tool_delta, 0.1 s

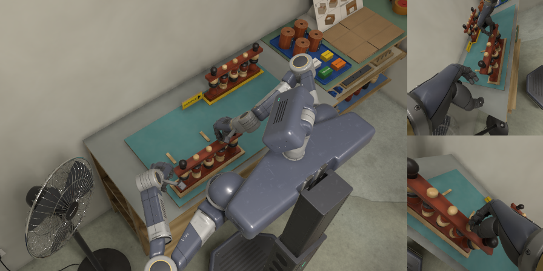R 87 1433 988, -1 100 1, -75 -1 66, 0, tips 15 41 124, 24 50 125, 6 49 124, -10 41 61, -21 40 55. L -130 1339 719, 0 100 0, -20 0 -98, 44, tips 15 -17 124, 24 -77 125, 6 -76 126, -10 -40 66, -22 -39 59. Base. Camera 1650, 1 82 57, 100 -1 0

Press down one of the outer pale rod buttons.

R499500511501500500501t501513495i499494498m500496498r500501497l500501498 L499499500500500500501t501500500i501501500m500500500r500500500l500500500 B500500500
